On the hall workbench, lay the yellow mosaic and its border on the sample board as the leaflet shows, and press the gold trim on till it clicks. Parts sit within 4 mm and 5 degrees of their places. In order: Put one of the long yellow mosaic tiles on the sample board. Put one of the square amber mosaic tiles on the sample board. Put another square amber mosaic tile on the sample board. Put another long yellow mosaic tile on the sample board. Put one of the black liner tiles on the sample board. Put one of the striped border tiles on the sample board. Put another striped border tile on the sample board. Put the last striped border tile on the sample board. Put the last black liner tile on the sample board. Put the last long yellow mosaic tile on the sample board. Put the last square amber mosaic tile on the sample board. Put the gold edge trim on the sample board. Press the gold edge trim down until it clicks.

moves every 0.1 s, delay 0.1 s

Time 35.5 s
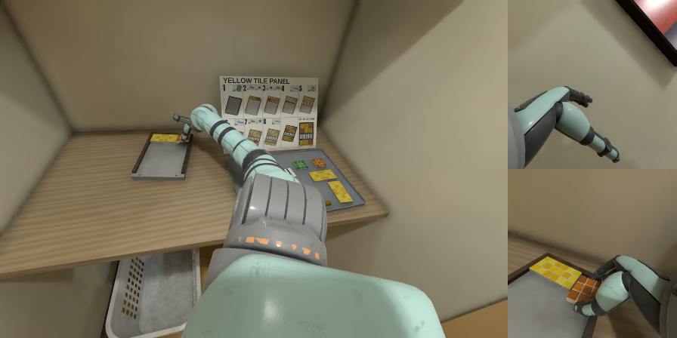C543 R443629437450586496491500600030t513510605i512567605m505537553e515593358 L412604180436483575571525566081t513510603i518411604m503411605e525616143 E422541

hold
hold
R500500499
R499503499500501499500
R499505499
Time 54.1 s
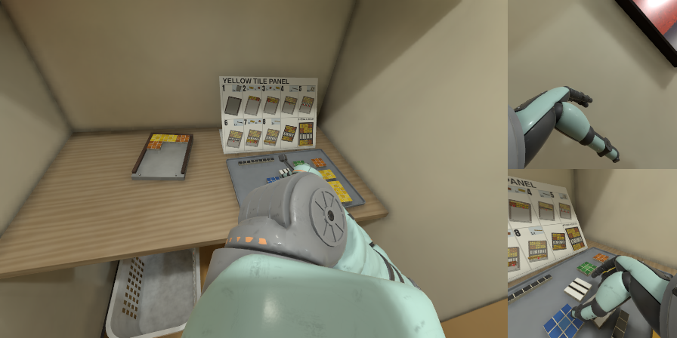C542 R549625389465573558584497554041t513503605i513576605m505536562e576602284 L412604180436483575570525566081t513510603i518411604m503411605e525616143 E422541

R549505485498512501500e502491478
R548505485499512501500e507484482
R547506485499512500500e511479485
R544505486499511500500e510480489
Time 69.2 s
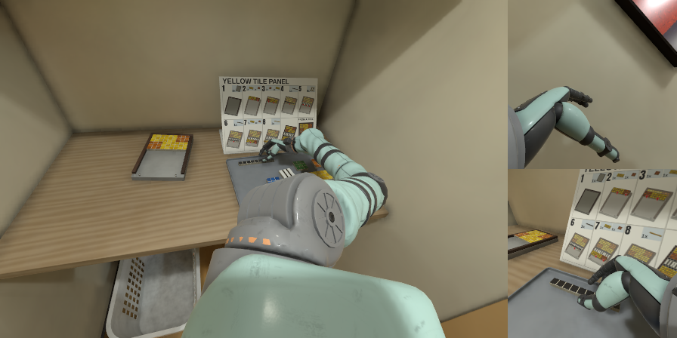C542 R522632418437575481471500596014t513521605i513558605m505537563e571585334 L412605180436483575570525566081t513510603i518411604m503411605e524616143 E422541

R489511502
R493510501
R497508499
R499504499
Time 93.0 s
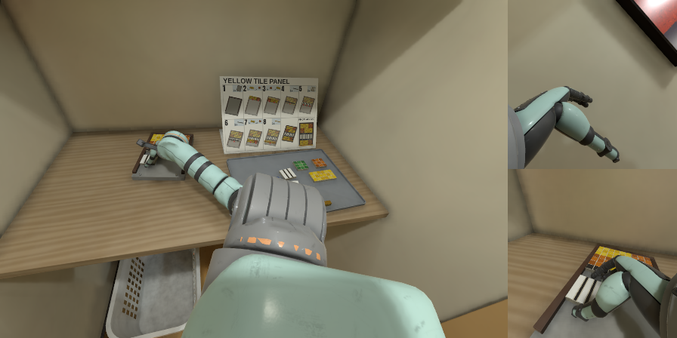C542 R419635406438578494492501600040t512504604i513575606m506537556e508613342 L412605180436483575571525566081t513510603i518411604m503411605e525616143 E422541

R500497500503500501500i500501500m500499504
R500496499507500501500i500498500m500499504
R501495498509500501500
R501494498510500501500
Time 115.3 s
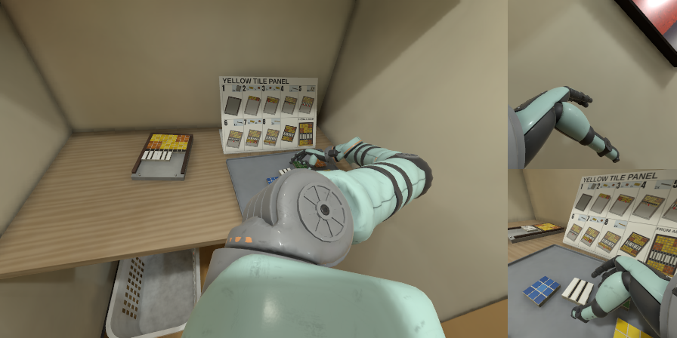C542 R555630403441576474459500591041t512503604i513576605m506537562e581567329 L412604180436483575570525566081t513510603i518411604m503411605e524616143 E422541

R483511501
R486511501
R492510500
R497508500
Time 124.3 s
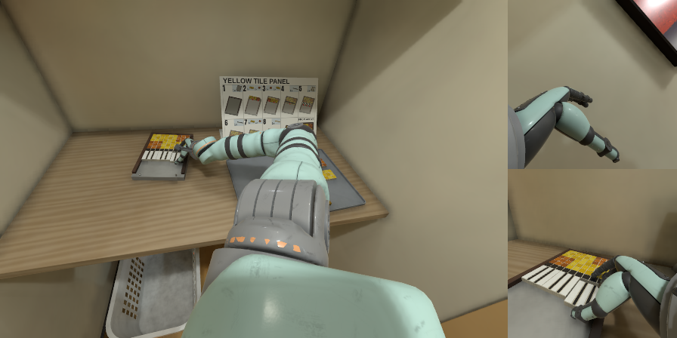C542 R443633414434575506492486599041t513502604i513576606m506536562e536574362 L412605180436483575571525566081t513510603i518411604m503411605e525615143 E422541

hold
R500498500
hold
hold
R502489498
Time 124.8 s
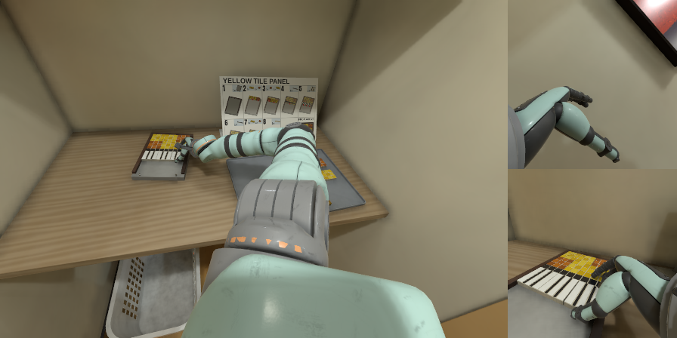C542 R443633415434575506492485599041t512502604i513576606m506536562e535574362 L412605180436483575571525566081t513510603i518411604m503411605e525615143 E422541

R505482496499500499500t501501501
R514485487495500497500
R523492479492501494500
R523499477491500494500e508465500 Le501500500
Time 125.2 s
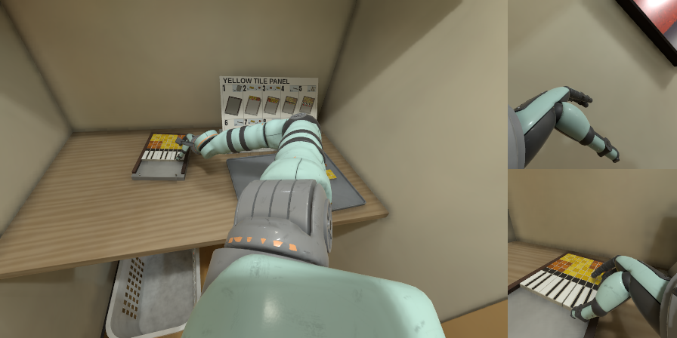C543 R446628413436577503492489599041t513503605i513576606m506536562e538566363 L412605180436483575571525566081t513510603i518411604m503411605e525615142 E422541

R518503481493500495500e505474499
R511507489496500497500
R503510496
R498506499
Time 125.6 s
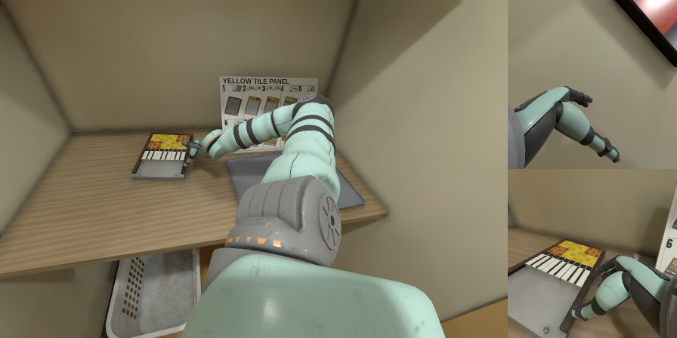C542 R454630405441581496492499600040t513503605i513576606m506536562e541557363 L412605180436483575571525566081t513510603i518411604m503411605e525616143 E422541

R496501499
R496498499
R496498498t500500499
R495499499
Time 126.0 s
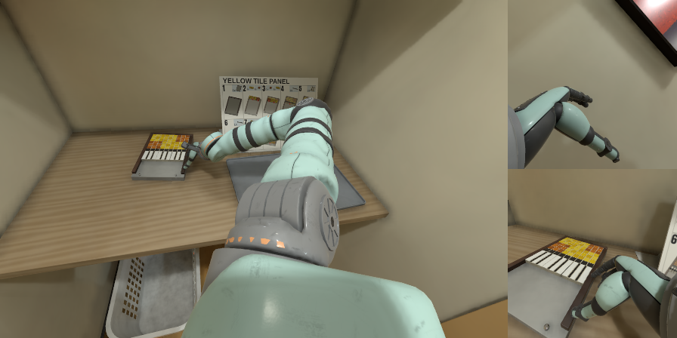C542 R453632405441581495492500600041t512503605i513576606m506536562e540558363 L412605180436483575571525566081t513510603i518411604m503411605e525616143 E422541

R495499499
R495499499t503500500
hold
R496500499t506501501
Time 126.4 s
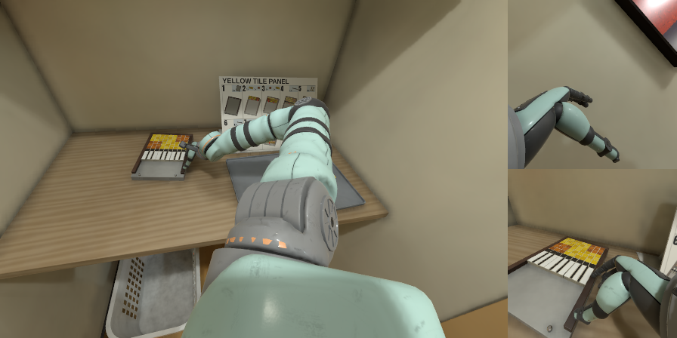C542 R452632405441581495491500600041t509502604i513576606m506536562e538558364 L412604180436483575570525566081t513510603i518411604m503411605e524616143 E422541

R496499499t507501501
R496493500t508501501
R495487504500501501500t502501500
R489490509500500503500t499500500
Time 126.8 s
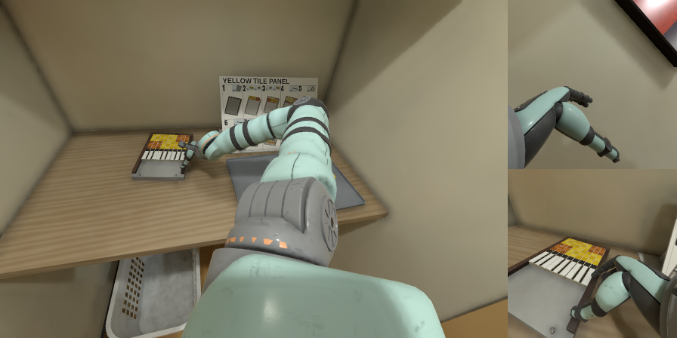C542 R451631405441581495492500600040t515503605i513576606m506536562e538558364 L412605180436483575571525566081t513510603i518411604m503411605e525615143 E422541

R483494513500500505500t498500500
R484497512500500504500
R488498508500500503500t499500500
R494498503
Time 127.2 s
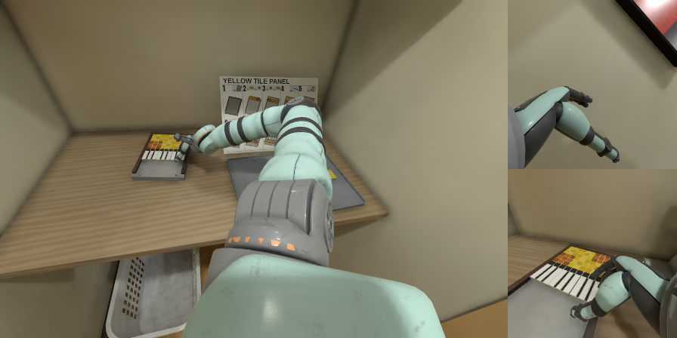C542 R445628410437578495492500600040t514503605i513576606m506536562e534560365 L412605180436483575571525566081t513510603i518411604m503411605e525616143 E422541

hold
hold
hold
R512497495t500502500i500498500e507491499
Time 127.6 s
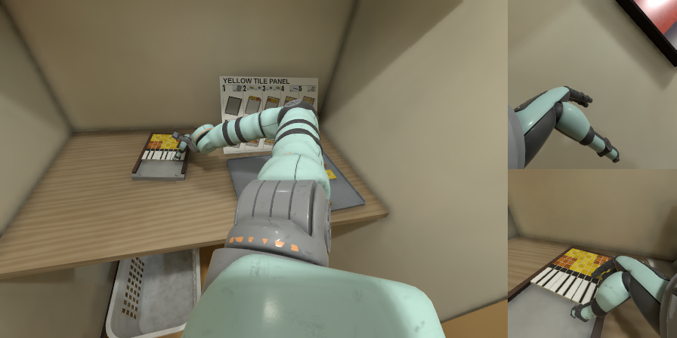C542 R443628411436577495492500600040t513503605i513576606m506536562e534561365 L412605180436483575571525566081t513510603i518411604m503411605e525615142 E422541

R525495490500499500500t500508500i500493500e520486495 Le500500500
R537493485500497500500t500511500i500489500e533487490 Le500500499
R546493482500496500500t500510500i500489500e544491483
R549492481500496500500t500509500i500489500e547496479
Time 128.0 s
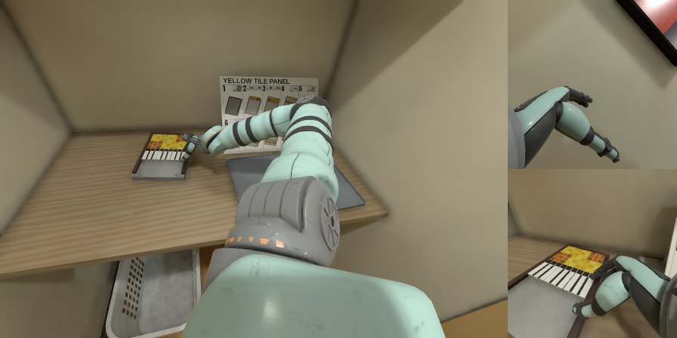C543 R453627407436577493490500599030t513510605i513569606m506536562e542556362 L412605180436483575571525566081t513510603i518411604m503411605e525615142 E422541

R549491481500497500500t499507500i500494500e547494475
R549493481501497500500t500502500i500496500e543492473
R549495481501496500500e541495470
R549497481500496500500t500503499i500494499e545510461
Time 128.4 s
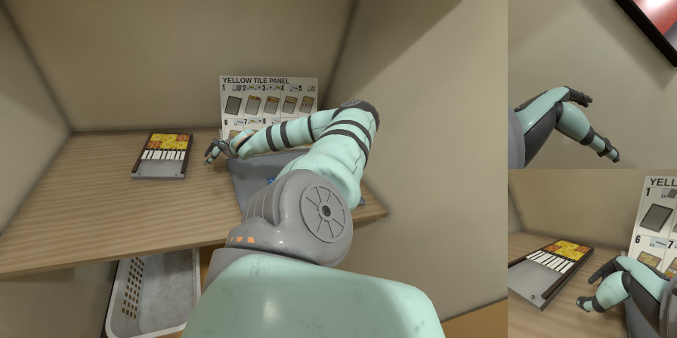C542 R475624399437577491485500599017t513518605i513559606m506536562e562553352 L412604180436483575571525566081t513510603i518411604m503411605e525615142 E422541

R548498482500496500500t500502500i500500499e545523453
R548499482500496500500i500501500e540528447
R549499481500496500500e533527444
R548499480500496500500e525525444
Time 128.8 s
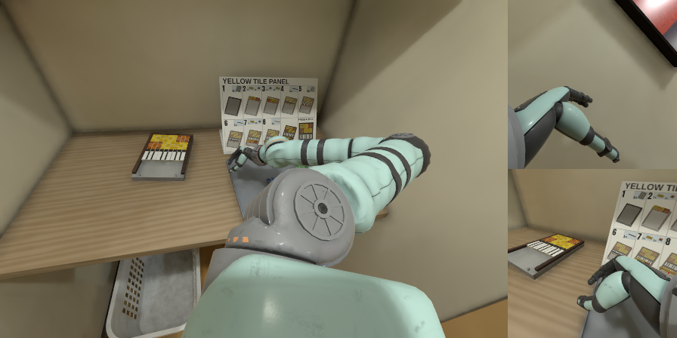C542 R497624391438578487480500598015t513520605i513558605m506536562e581561332 L412605180436483575571525566081t513510603i518411604m503411605e524615142 E422541

R547498480500496500500e518530443
R547500480500496500500e509537442
R548504480499495501500e500538449
R548508480499495500500e493538455
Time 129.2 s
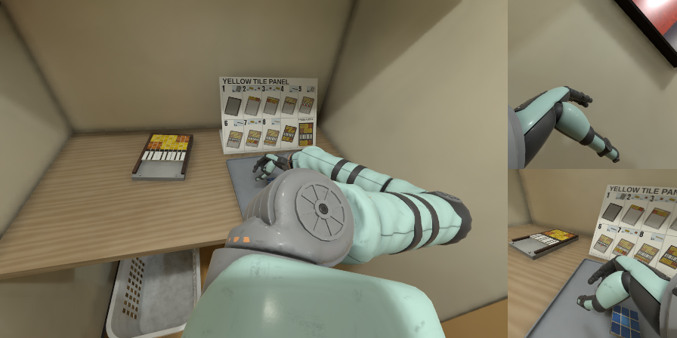C542 R519624383440578485475499597015t513520605i513559605m506536562e589575307 L412605180436483575570525566081t513510603i518411604m503411605e524615143 E422541

R546509481500496500500e489534462
R542509482499496500500e488527473
R537508484499496500500e492515482
R529507488e497505489
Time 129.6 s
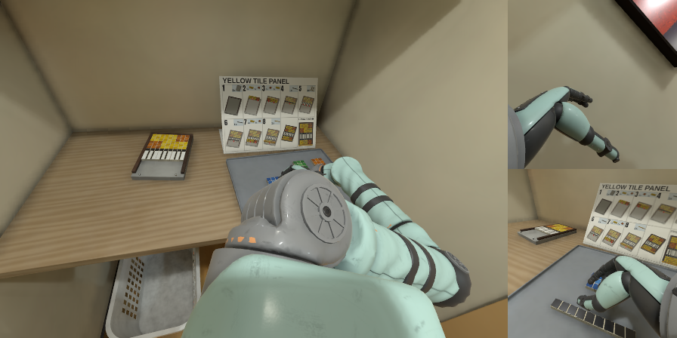C542 R540628375440578481469499595015t513520605i513559605m506536562e585589290 L412604180436483575570525566081t513510603i518411604m503411605e524615143 E422541

R520504492500498500500
R509502495
R502500498
hold
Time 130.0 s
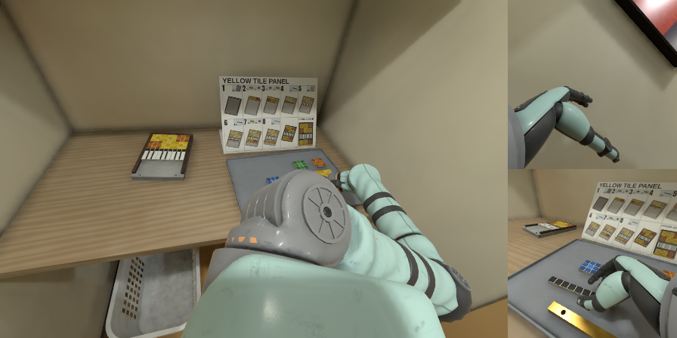C542 R549630371440578479466499594015t513520605i513559605m506536562e584590287 L412604180436483575571525566081t513510603i518411604m503411605e524615143 E422541

hold
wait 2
R498499501
R498500501
hold
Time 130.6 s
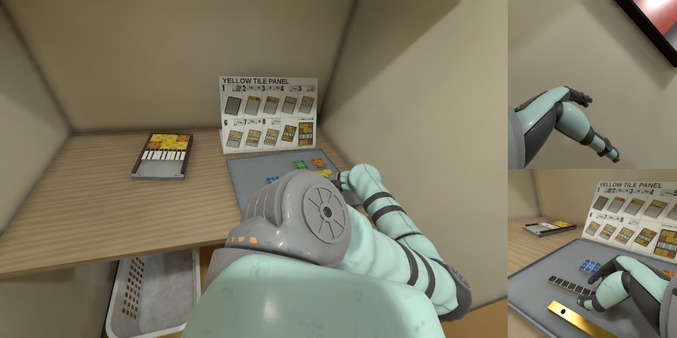C542 R549630371441578479466499594015t513520605i513559605m506536562e584590287 L412604180436483575571525566081t513510603i518411604m503411605e524615143 E422541

hold
hold
R491503501
R484508503499500499500
R484511503
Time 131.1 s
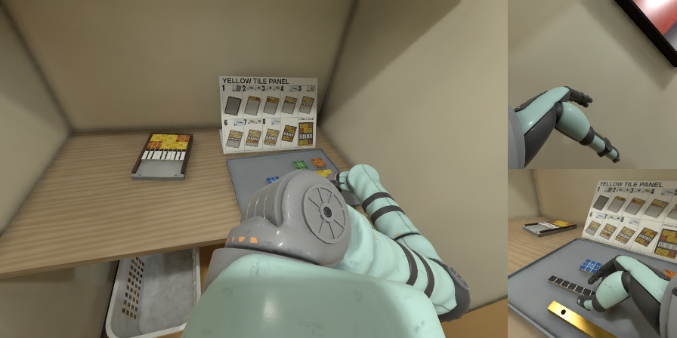C542 R548631371441578479466500594015t513520605i513559605m506536562e584591287 L412604180436483575570525566081t513510603i518411604m503411605e524615143 E422541

R488512502
R493511501
R497508500
R499504500
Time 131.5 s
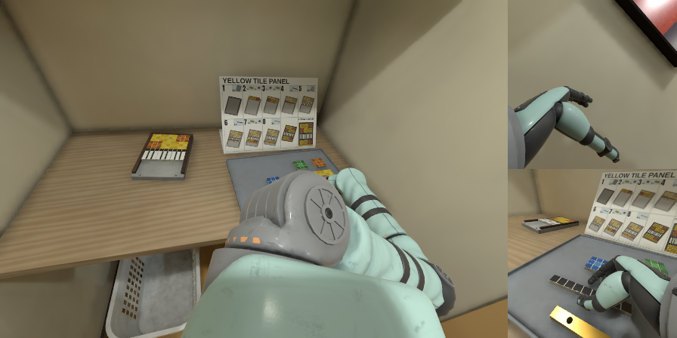C542 R543637372441578478466501594015t513520605i513559605m506536562e582594289 L412604180436483575571525566081t513510603i518411604m503411605e524615143 E422541

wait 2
Rt499500500
Rt499503500i500497500
Rt499505500i500495500
Rt499506500i500494500
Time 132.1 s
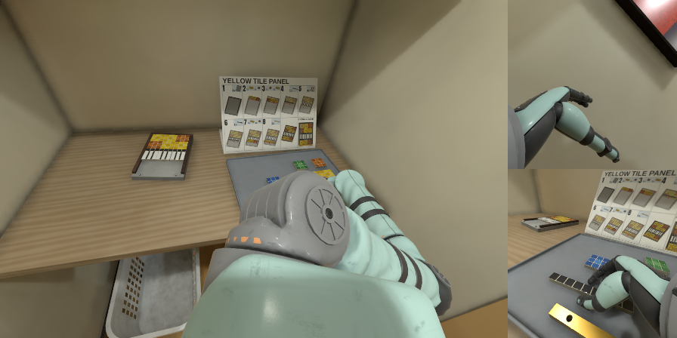C542 R543638372441578478466500594015t514520605i513558606m506536562e582595289 L412604180436483575571525566081t513510603i518411604m503411605e524615143 E422541

Rt499505500i500494500
Rt499505500i500494500
Rt499506500i500493500
Rt499504499i500497499
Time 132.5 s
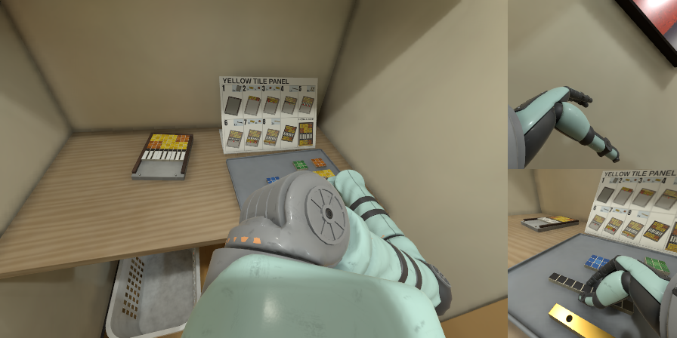C542 R543638372441578478466500594006t514526605i513552606m506536562e582595289 L412604180436483575571525566081t513510603i518411604m503411605e524615143 E422541

Rt500506498i501493498
Rt500511496i502488495m500500498
Rt500514495i502484494m500500497
R499499500i502485494
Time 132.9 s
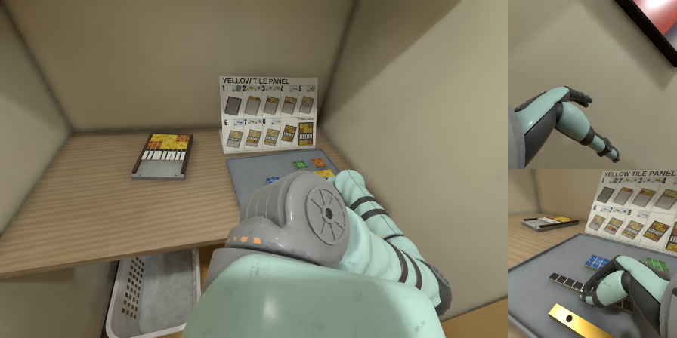C542 R543638372441578478466500594004t514527605i513550606m506536561e582595289 L412604180436483575571525566081t513510603i518411604m503411605e524615143 E422541

R499492500m500500497
R495484501t500512496i502488496
R480480504500501499500t501508498i501493498m500500497
R463479508500502499500e501499508
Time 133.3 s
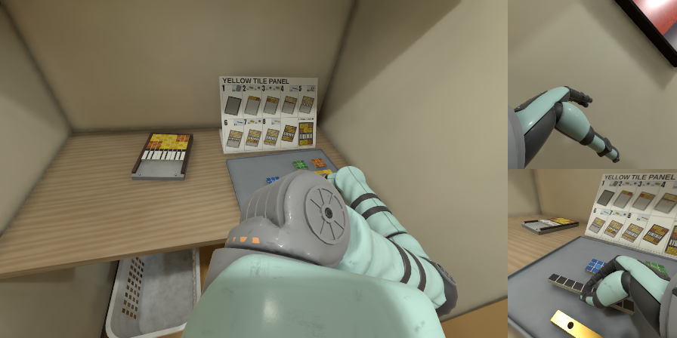C542 R541634373442578478466501594004t513527604i513550605m506536558e583593289 L412604180436483575570525566081t513510603i518411604m503411605e524615143 E422541

R454482510500503500500t501507498m500500497e493511512
R452485511500504500500t501509497i501491497e491513516
R451486512501504499500t501510497i502490497m500501498e493509521
R451488511501503499500t501512496i502489496e492507527
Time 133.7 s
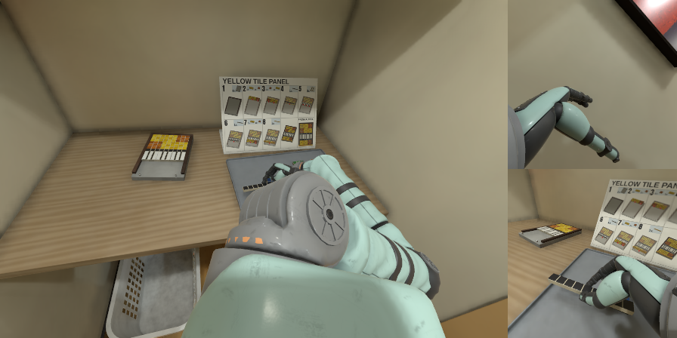C542 R521627378442579481471501596004t513527604i513550606m506536554e581595294 L412605180436483575570525566081t513510603i518411604m503411605e524615143 E422541

R451491511500503499500t501513496i502487495m500501499e489509529
R450494511500503499500t501514496i502486495e483514531
R450497511501504499500
R450498512501504499500m500500499
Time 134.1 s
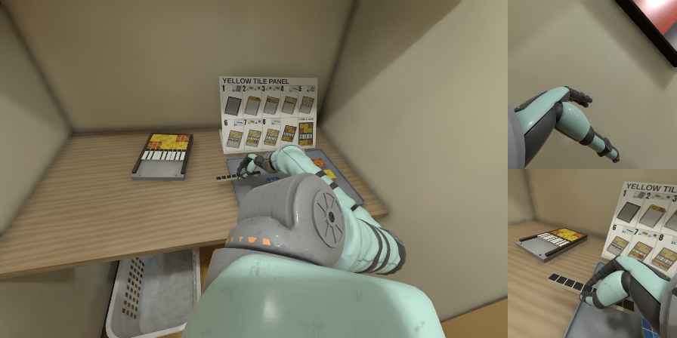C542 R499624383442580484476501597004t513527604i513550605m506538553e576600308 L412604180436483575571525566081t513510603i518411604m503411605e524615143 E422541

R450498511500504499500t502514495
R450499511500504499500e464519529
R450499511501503499500e460519527
R450499511501503499500
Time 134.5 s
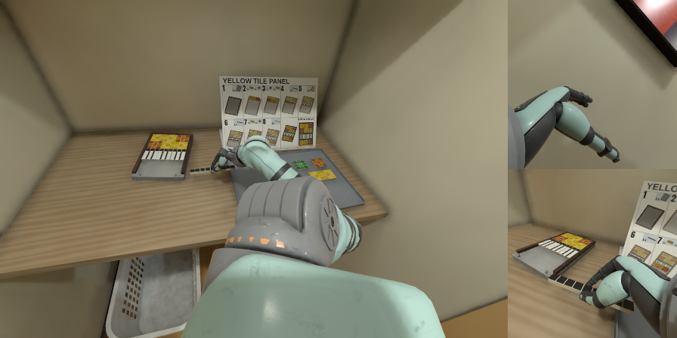C542 R477624388442581488481501598004t513528604i513550606m506538553e563607322 L412604180436483575571525566081t513510603i518411604m503411605e525615142 E422541

R450501511500504499500
R450503511500504499500
R451505510501503499500
R452506510500503499500
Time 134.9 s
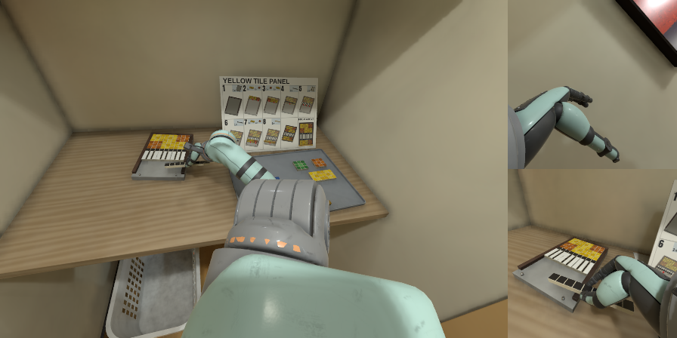C542 R458625393443582491486501599004t513528604i513550606m506538553e544613333 L412605180436483575571525566081t513510603i518411604m503411605e525615142 E422541

R456505509500503499500
R462504508501503499500
R472504506
R481503503500501500500
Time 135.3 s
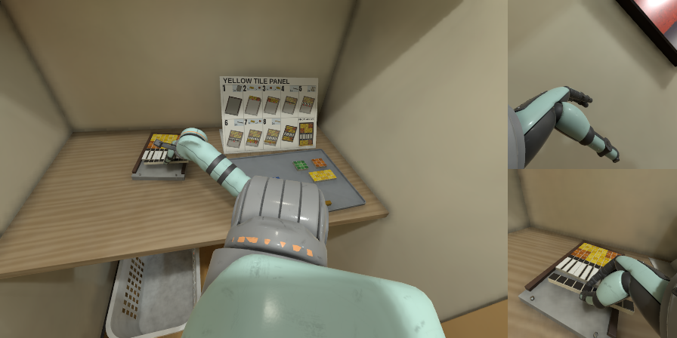C542 R437628399444583495491500600004t513528604i513550606m506538553e525615339 L412605180436483575571525566081t513510603i518411604m503411605e525615142 E422541

R491501500500501500500
Rt501511497i502488496
R501498499t500507498i501492497
Rt500506499i501493498m500500501
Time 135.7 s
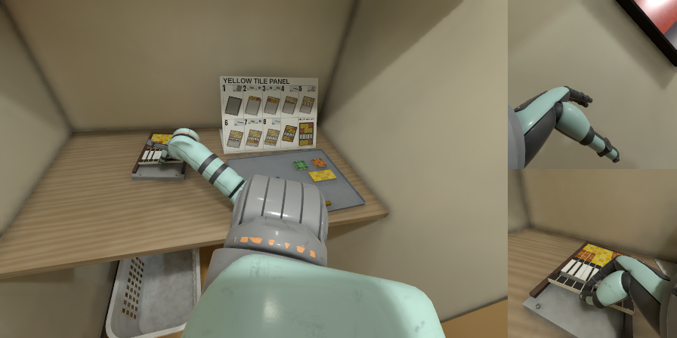C542 R433629399444583495492500600004t513528604i513550606m506538553e519615339 L412605180436483575571525566081t513510603i518411604m503411605e525615142 E422541

hold
Rt501507498m500500502
R501499499
R502498499
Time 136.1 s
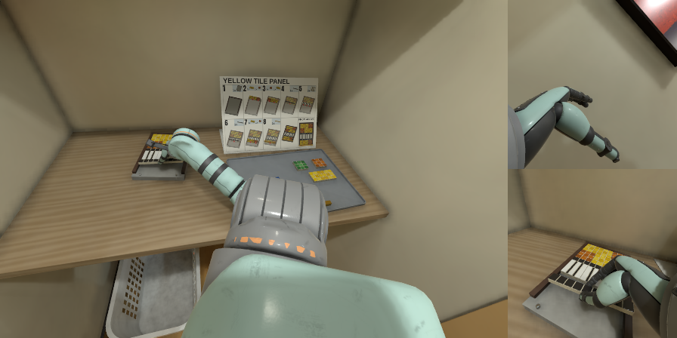C542 R433629399444583495492500600005t513527605i513551606m506538554e519615339 L412605180436483575571525566081t513510603i518411604m503411605e525615142 E422541

hold
R501498499
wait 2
R500500499500501500500
R500503500
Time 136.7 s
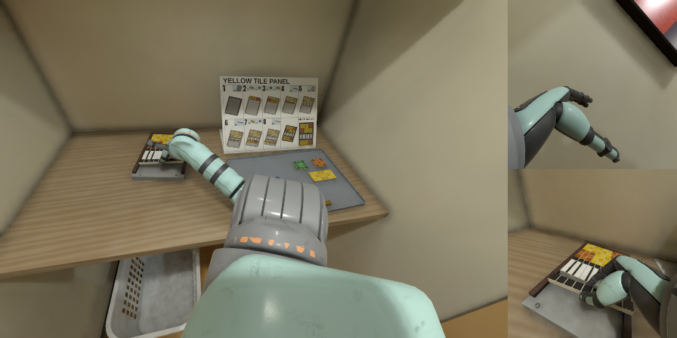C542 R433629399444583495492500600005t513527604i513551606m506538555e520615339 L412605180436483575571525566081t513510603i518411604m503411605e525615142 E422541

R500506500
R500507499
R498504499
R495501499
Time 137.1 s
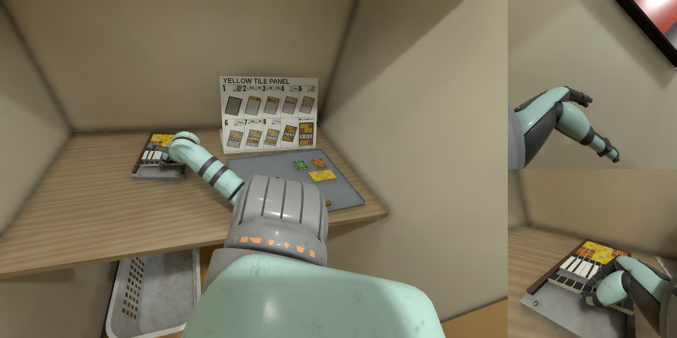C542 R433632399444583495493501600005t513527604i513551606m506538555e519616338 L412605180436483575571525566081t513510603i518411604m503411605e525615142 E422541

R495499499
R497498499
R499499499500500502500i501492497
R500501499500500504500t502508498i502491497m500500499
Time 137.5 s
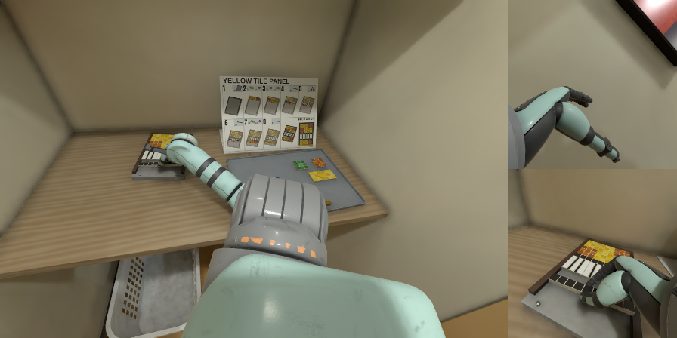C542 R431633399444583496493501600005t513527604i513551606m506538555e518616338 L412605180436483575571525566081t513510603i518411604m503411605e525615142 E422541

R500501499500500505500t502510497i502490496
R501501499499500505500t502512496i502489496
R501501499t502513496i502488496
R500501499500500501500t502511497i502489497m500500499
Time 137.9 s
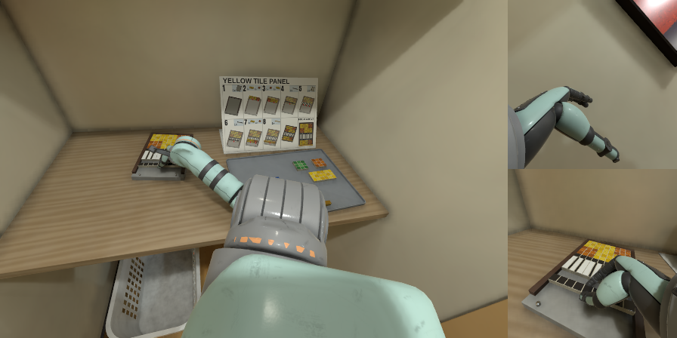C542 R432634399439579495493501600004t513527604i513550605m506538554e520617337 L412605180436483575571525566081t513510603i518411604m503411605e525615142 E422541

R500499499t502507498i501493498
hold
Rt501508498i500491497
Rt501506499i501493498m499500501
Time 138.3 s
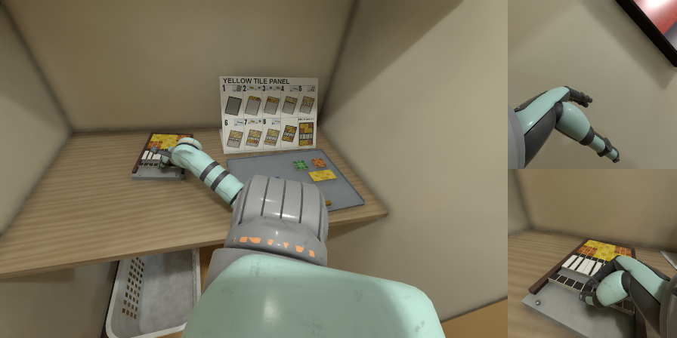C542 R432634399438578495493501600005t514527604i514551606m506538553e520617336 L412605180436483575571525566081t513510603i518411604m503411605e525615142 E422541

Rt501505499i501495499m500500501
Rt500502500i500498500
Rt501500500i500501500m500500499
Rt500499500m500500499
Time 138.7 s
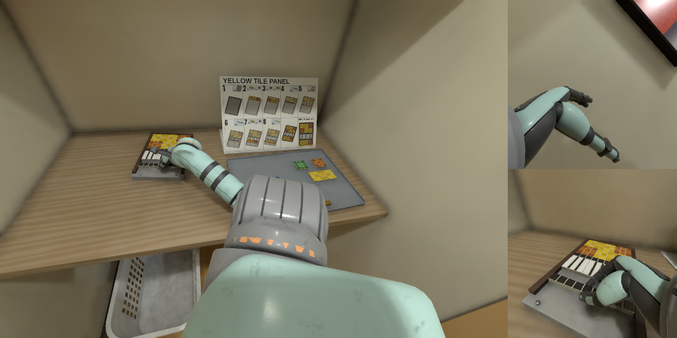C542 R432634399438578495493501600006t513526605i513551606m506538554e520617336 L412605180436483575571525566081t513510603i518411604m503411605e525615142 E422541

Rt500498499i500502499
Rt500497500i500502500
Rt500495500i500506500m500500502
hold
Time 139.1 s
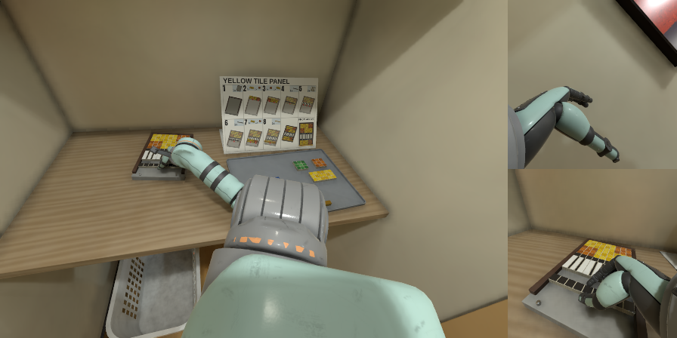C542 R432634399438578495493501600009t513524604i513553605m506538553e520617336 L412605180436483575571525566081t513510603i518411604m503411605e525615142 E422541

Rm500499506
Rm500499506
Rm499499506
hold
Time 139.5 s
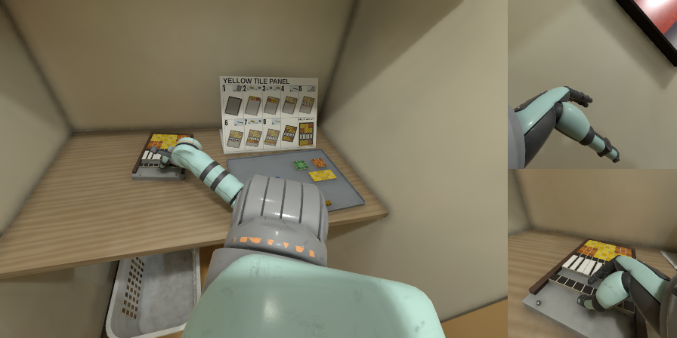C542 R432634399438578495493501600014t513520605i513558606m506536559e520617336 L412605180436483575571525566081t513510603i518411604m503411605e525615142 E422541

R500498499501500500500
R500497499504500501500m500501501
R501497499508500501500
R501496499510499501500
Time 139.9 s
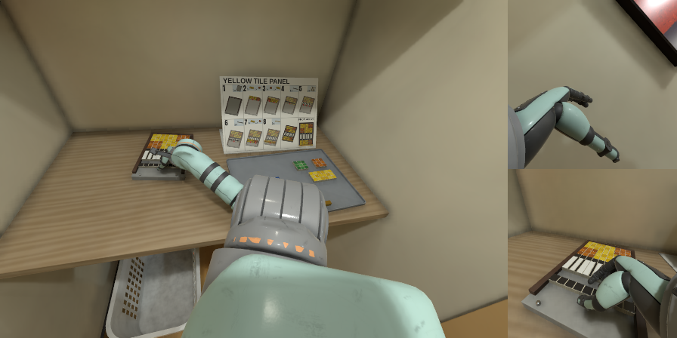C542 R432634399437578498493497600015t513520605i513559606m505536562e520618336 L412605180436483575571525566081t513510603i518411604m503411605e525615142 E422541

R500496499510499501500
R500496501512500501500
R500496504513500501500
R499497508509500501500
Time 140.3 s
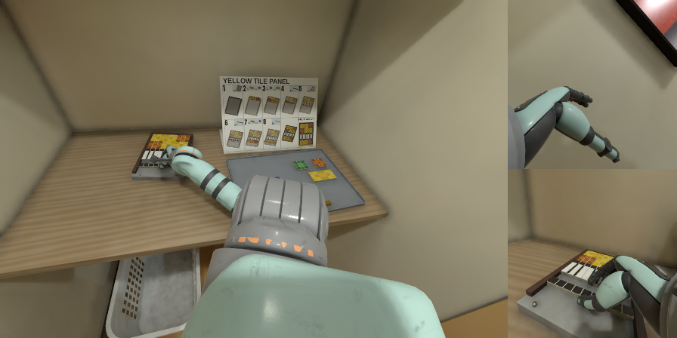C542 R432633400437577509492482598015t513520605i513559606m505537562e522619333 L412605180436483575571525566081t513510603i518411604m503411605e525615142 E422541

R499498510
R500499510
R500499508
R500498505
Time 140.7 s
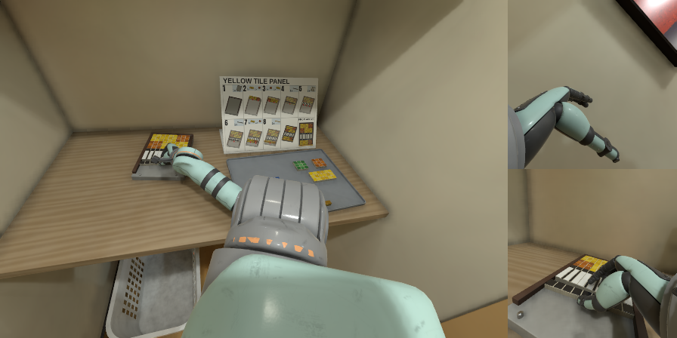C542 R431633405436575515492474596015t513520605i513559606m505537562e521619334 L412605180436483575571525566081t513510603i518411604m503411605e525615142 E422541

hold
R500498500
hold
Rt499500500
hold
R501497499t499498500i499502500
R505489497t500492500i500508500
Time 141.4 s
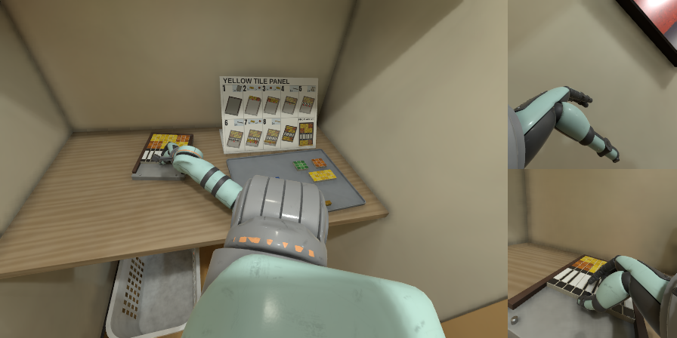C542 R431633406436575515492474596016t513520605i513559606m505537562e521618335 L412605180436483575571525566081t513510603i518411604m503411605e525615142 E422541

R512481495500499499500t500487500i500513500
R528483496499499498500t500487500i500513500
R544489498498499496500e542488503
R550492499498498496500e548484502
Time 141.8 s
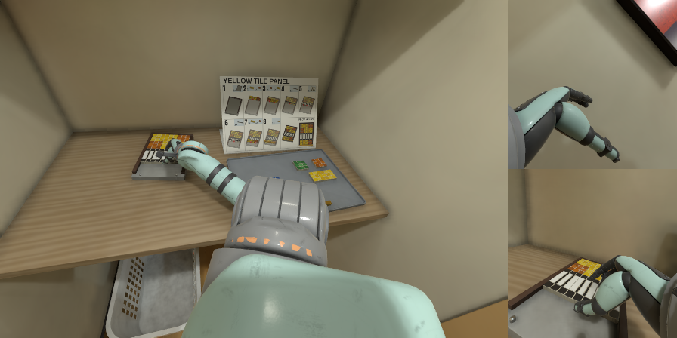C542 R435628405437576514491475596030t512511605i513569606m505537562e527617335 L412605180436483575571525566081t513510603i518411604m503411605e525615142 E422541

R551494499498498496500e548482499
R551494499498498496500e547479497
R551494499498498496500e546476495
R550494499498498495500e544473493
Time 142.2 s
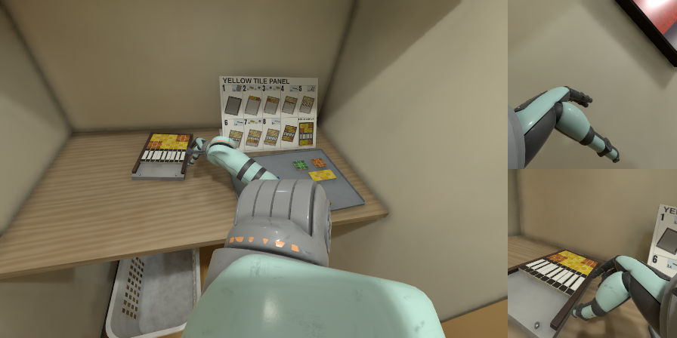C542 R460625404442581510487478597039t512504605i513574606m505537562e548609335 L412604180436483575571525566081t513510603i518411604m503411605e525615142 E422541

R550495499498499495500e541471492
R551496499498499496500e539470489
R551498499498498496500
R549498499498498495500
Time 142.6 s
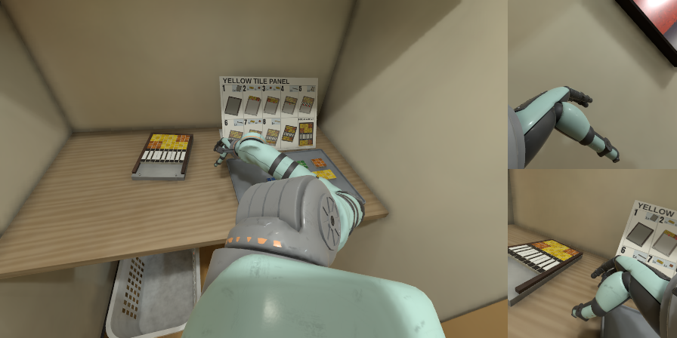C542 R483624404447585507484482597039t512504605i513574606m505537562e566597330 L412605180436483575571525566081t513510603i518411604m503411605e525615142 E422541

R549499499498499495500
R550499499499499496500
R550498499499498496500e519480482
R549498500498498495500e511500478
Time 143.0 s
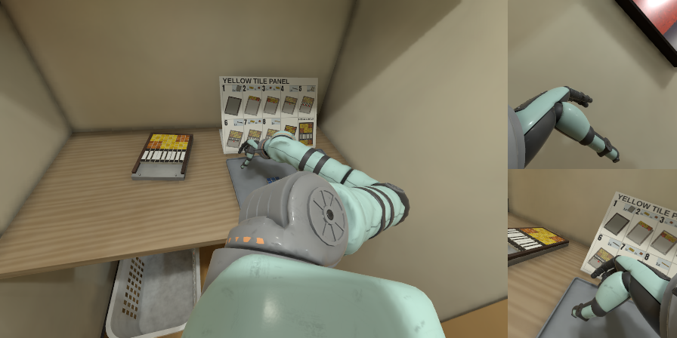C542 R503624403452588504481486597039t512504605i513574606m505537562e580582324 L412604180436483575571525566081t513510603i518411604m503411605e524615142 E422541

R549498500498499495500e505512477
R549499499498499496500e502515478
R549499499498498496500e499515482
R549501499498498495500e500508488
